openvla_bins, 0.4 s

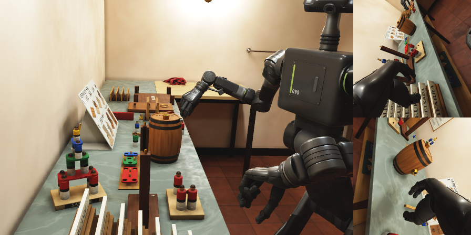R 51 -16 1688, -38 86 35, -50 13 -86, 44, tips 15 17 125, 24 76 126, 6 76 126, -10 40 66, -22 39 60. L 181 219 778, -40 89 22, 36 38 -85, 42, tips 15 -18 125, 24 -75 125, 6 -76 126, -10 -40 66, -21 -40 59. Base. Camera 602, 5 -96 -28

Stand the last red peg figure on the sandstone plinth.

116 129 192 126 159 135 116 128 128 128 128 128 128 128 128 128 128 128 128 128 128 128 128 128 128 128 128 128 113 128 128 128 128 128 128 128 128 128 128 128 128 128 128 128 128 128 128
